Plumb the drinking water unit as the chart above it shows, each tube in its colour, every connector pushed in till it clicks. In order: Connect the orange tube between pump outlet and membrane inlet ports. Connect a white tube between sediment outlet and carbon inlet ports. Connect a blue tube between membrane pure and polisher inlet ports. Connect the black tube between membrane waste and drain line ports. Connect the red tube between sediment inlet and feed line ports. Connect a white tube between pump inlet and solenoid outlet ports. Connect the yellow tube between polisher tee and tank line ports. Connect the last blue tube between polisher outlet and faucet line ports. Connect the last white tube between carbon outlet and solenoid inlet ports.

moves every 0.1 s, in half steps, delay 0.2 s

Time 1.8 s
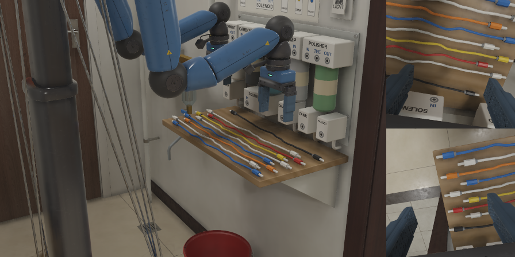C519 R553602564500600500452500587094e481567539 L521601662500600500451500587094e447563639

R498504499499506498460 L494506500502494499460
R501512496499514496460 L492514500504486499460
R502520494498524493460 L485522500509478498460
R502522494497530489500 L479526502511472497500
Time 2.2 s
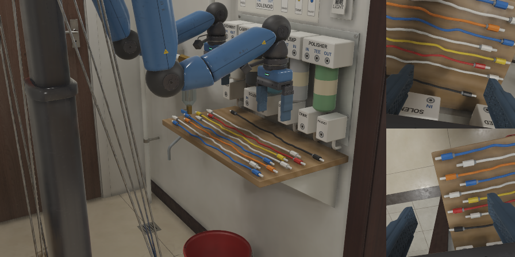C519 R552602564501600499454501589094e480567539 L519602663501600501449499586094e446563639

R497522497497532487460 L476526504511468497500
R495520496497532487460 L478524506511468497460
R497520497497534489467 L479522507513468497460
R501520498497534489500 L482520505513468497468
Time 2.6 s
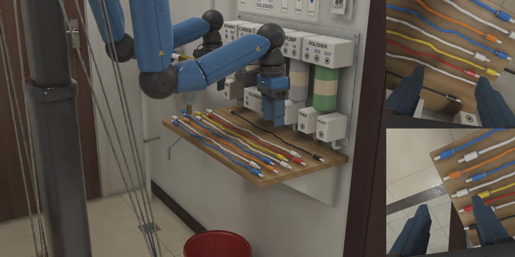C519 R552607563509600496476506597054e476567538 L515607663501600509431494572061e440565637

R501520496497532489500 L484520504511468497500
R501520496497534489500 L484522504512468495500
R501520498497534487500 L481520507512468495500
R498518499495532486500 L479520507511468497500
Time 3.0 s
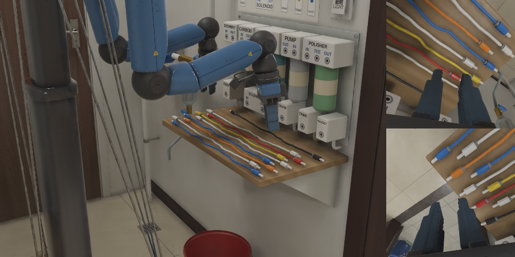C519 R552611562515598491502509600022e471567536 L511612665500598519416490553022e435566635

R496518499495532488500 L479520507513468497500
R498518499497534489500 L479520507513468497500
R500520500497534487500 L481522509511466497500
R500520500497532487500 L481522509512468495500
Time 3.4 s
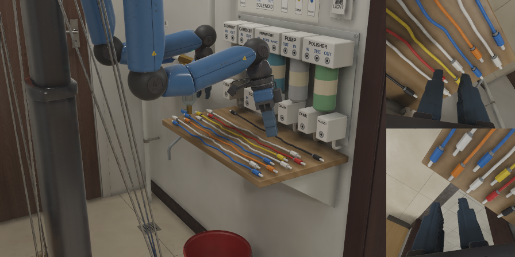C519 R552615562521596483528511595022e469567535 L507617666497596528405488529022e431567633

R499520502497532489500 L479522509512468495500
R499520504497534489500 L476522510511468497500
R499522504495534486500 L478522511513468497500
R497522503495532486500 L476524510514468495500
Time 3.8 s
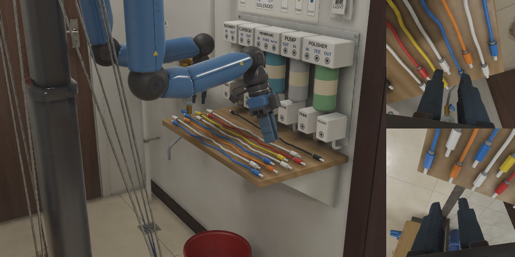C519 R552620562524594475552510585022e469567535 L502622668492594535401490504022e429567632

R497524503497532489500 L476524512512468495500
R498524506497534489500 L476524512511468497500
R498524506497532489500 L478522513511468497500
R498524506497528489500 L480520511511472497500
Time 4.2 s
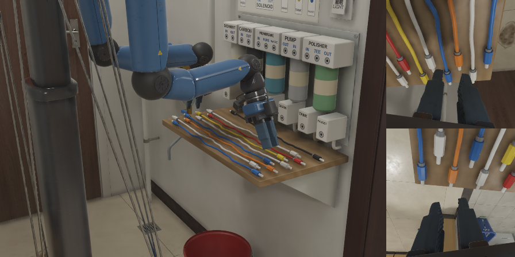C519 R551625563526590465572506569022e472567536 L497627671485590541403494478022e427567632

R498522506498524491500 L483516510509476496500
R498518506498520493500 L486512506507480498500
R499514504499514496500 L490508506505486497500
R499510504499510496500 L493506502502490499500
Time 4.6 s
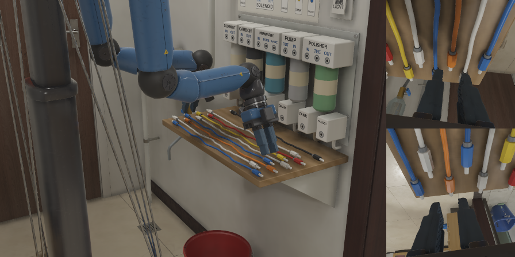C519 R551630564524587458585501552022e475567539 L493631673479587544409499459022e428567632

hold
hold
R500500500 L500500500
hold
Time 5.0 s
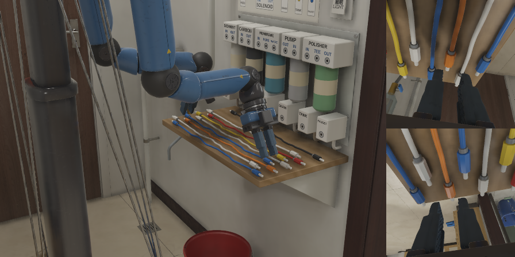C519 R551632565524586456588500547022e477567540 L492632674477587544412500453022e428567632

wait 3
R501498498 L501498498
hold
hold
R500500500
hold
R502506501 L502506501
R502518499 L506518502
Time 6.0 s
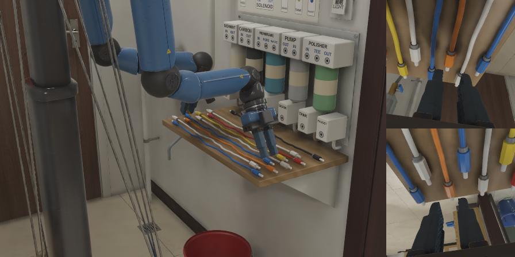C519 R551632565524586456588500547022e477567540 L492632673477587544412500453022e428567632

R503528497 L506528500502498501500
R502534499 L506534500
R502534499 L504530499
R502524501 L502522501
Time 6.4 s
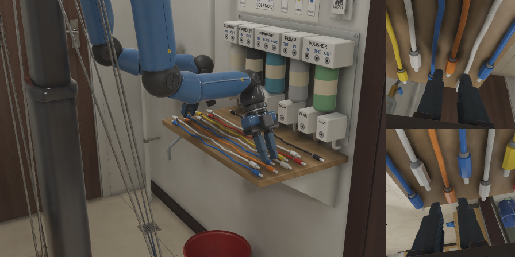C519 R552636565524586456588500547022e478567541 L493636673476587544412500453022e430567633

R500512500 L498514499
hold
R498502499
R500500500500500500478 L500500500498500499478
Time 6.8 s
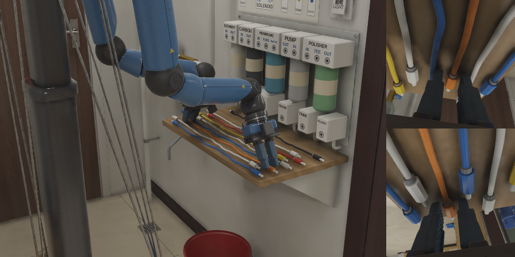C519 R552641565524586456588500547022e479567542 L494641673476586544412500452022e432566633

hold
L500500500500500500500
hold
hold
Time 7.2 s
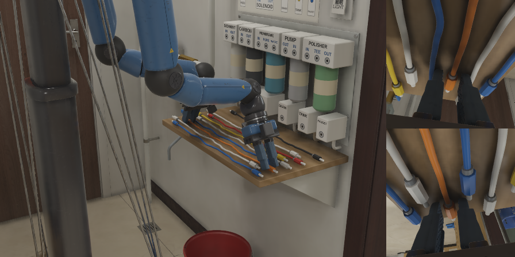C519 R552642564524586456588500547017e479567542 L493641673476587544412500452022e432566633

hold
hold
hold
R498478499 L500476500
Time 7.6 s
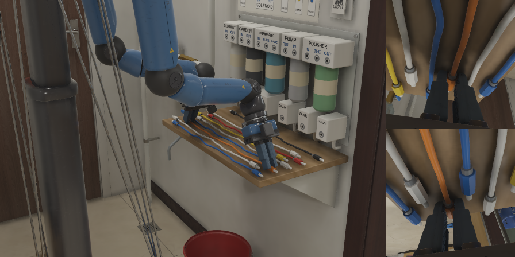C519 R552641564524586456588500547013e479567542 L493641673476587544412500452013e432566633

R498452499500498500500 L501450498500502500500
R499432504502492501500 L504430495500508500500
R498420506502484501500 L507418491500518500500
R497422512502474501500 L512420487500526500500
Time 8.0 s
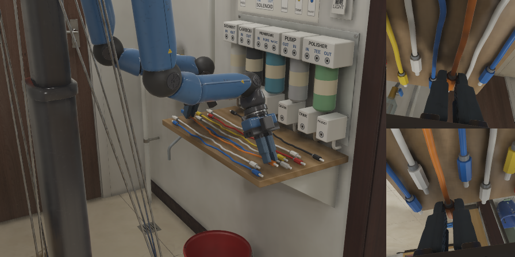C519 R552635565525587457587500548013e478567541 L494634673477587544411500454013e431567633

R497428520502466501500 L515428483500534500500
R495434526502462501500 L517434482499538502500
R493436531502462499500 L520436481499538502500
R492438537502464499500 L520440479498536499500
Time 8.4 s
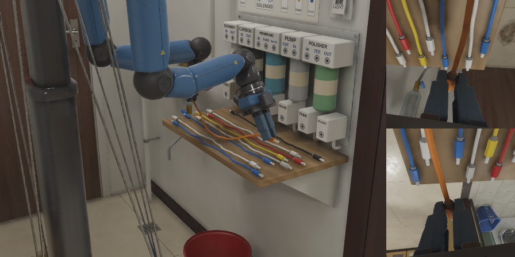C519 R551618568533588465575498566013e473567537 L496618670487587548403500474013e425567631

R491440539502464501500 L523442477498536499500
R491440541502464501500 L525442476500538500500
R492442543504464499500 L530442473500538500500
R493444548504464499500 L533444472500536500500
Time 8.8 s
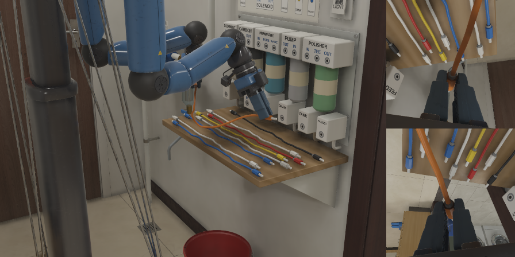C519 R549604576542588477554497584013e470567534 L501604665501587548400500502013e422567631

R492444550502462499500 L535444472500536500500
R496444553502462499500 L539444471500536500500
R497446557502464501500 L543446472498536499500
R499450558502464501500 L547448473498538499500
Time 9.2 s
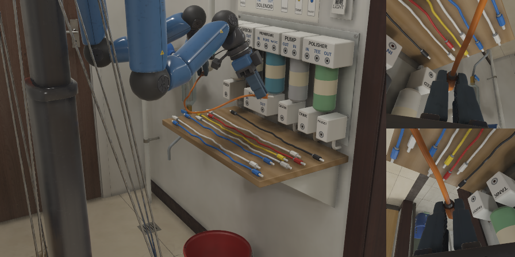C519 R548592587547588492528494596013e471567535 L508592659515587546405500530013e424567631

R502452559502462499500 L548452476500538500500
R507456556502464499500 L548456478500536500500
R510460555502464499500 L549460480501536498500
R512464553502462499500 L550464485501536498500
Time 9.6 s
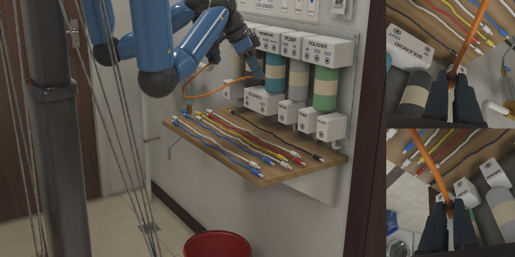C519 R548581599548588506500493600013e475567540 L519581653527588540417500556013e431567631

R514466554502462499500 L549466487500536500500
R519470551502466499500 L550470491500534500500
R524474550501468498500 L551472495501532498500
R527478545501472498500 L551478502501528498500
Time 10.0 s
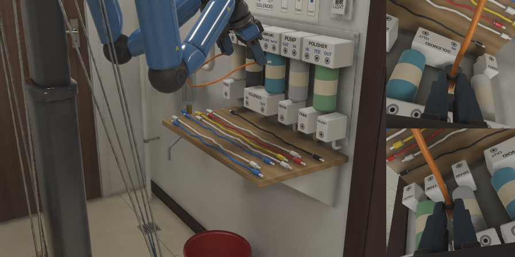C519 R551573611545587521472492596013e481566547 L529573650537587531435500576013e439565631

R531482540502478499500 L550484508500522500500
R529490531502486499500 L541490509500514500500
R524496519 L529494508
R512496508500498500500 L513496504
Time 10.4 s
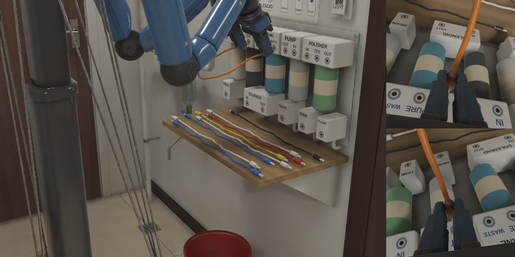C519 R557569621541586530454491588013e488564554 L541569651543587524451500587013e448563632

hold
R498498499 L498498499
hold
hold
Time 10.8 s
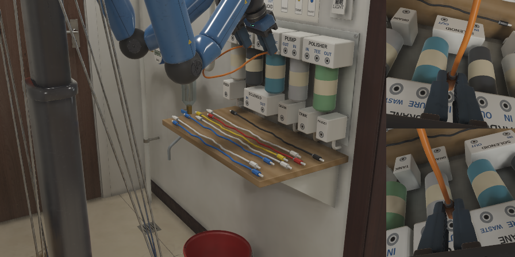C519 R560568622540586531452491587013e491563556 L543568651543587523452500588013e452562633

hold
hold
hold
hold
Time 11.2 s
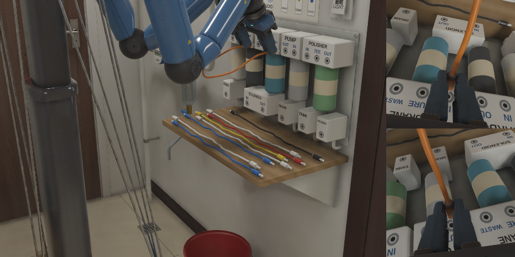C519 R559568623541586531452491587013e491563556 L543568652543587523452500588013e452562633

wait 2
R511500499 L506500508500502500500
R519500497 L512502516
L518500517501500498500
R504500499 L519500514
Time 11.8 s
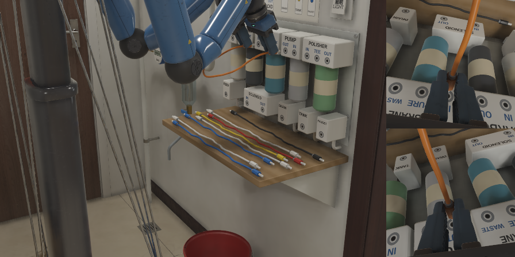C519 R561568622541586531452491588013e491563557 L544568653544587523453500588013e452561633

L518498509
L517498507
L515498506
L512498508502500499500
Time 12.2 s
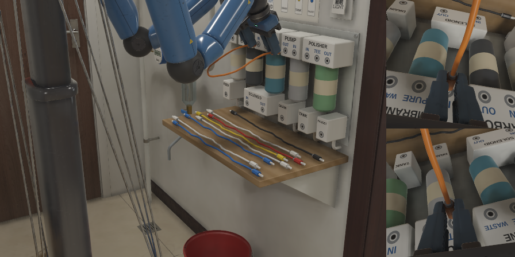C519 R562569622540586531452491587013e492563557 L548568655544587523453500588013e455560634

L512500508
L511500505501500496500
hold
hold
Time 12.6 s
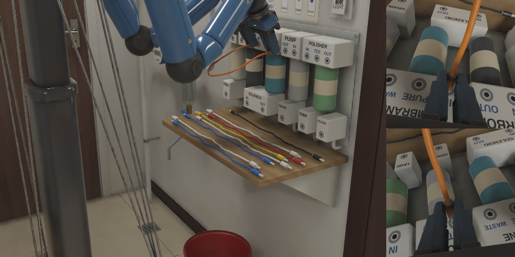C519 R562568622541586531452491587013e492563557 L550568656544587524453500588013e457559635

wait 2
R504502501
hold
R503502503
hold
